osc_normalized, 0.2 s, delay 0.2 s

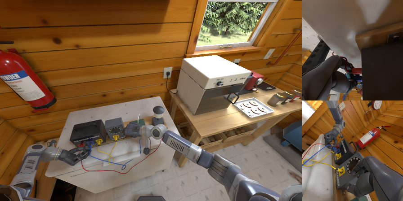R 464 150 130, 28 42 -87, 11 88 46, 15, tips 15 26 124, 15 67 126, 6 44 74, -10 40 66, -21 39 60. L 399 398 61, 49 -87 -8, 38 12 92, 4, tips 12 -35 124, 29 -52 126, 8 -57 127, -10 -43 56, -22 -42 51. Base. Head 0 42. Camera 117 2 737, 74 0 -67, 0 -100 0

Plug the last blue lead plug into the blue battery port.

[0.000, 0.000, 0.000, 0.000, 0.000, 0.000, 0.70, 0.000, 0.000, 0.000, 0.000, 0.000, 0.000, 0.000, 0.000, 0.000, 0.000, 0.000, 0.000, 0.000, 0.000, 0.000, 0.000, 0.000, 0.000, 0.000, 0.000, 0.000, 1.00, 0.000, 0.000, 0.000, 0.000, 0.000, 0.000, 0.000, 0.000, 0.000, 0.000, 0.000, 0.000, 0.000, 0.000, 0.000, 0.000, 0.000, 0.000, 0.000, 0.000]
